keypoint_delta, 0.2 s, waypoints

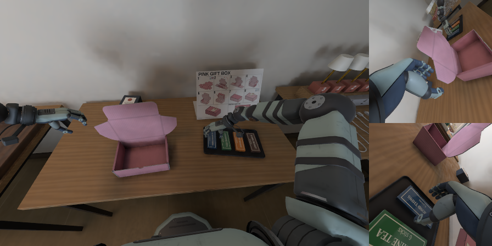R 161 602 416, 0 100 0, -99 0 11, 67, tips 13 0 104, 18 79 105, 3 79 105, -11 80 103. L -426 402 321, 16 98 13, -79 21 -58, 44, tips 13 -11 104, 18 -68 105, 3 -68 105, -10 -69 102. Base. Camera 1456, 0 76 65, 100 0 0

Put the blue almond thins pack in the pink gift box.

R502540500493501499502500500t500501500i500500500m500500500r500500500 L500500500497501498505499502t500500500i500500500m500500500r500500500 B500499500
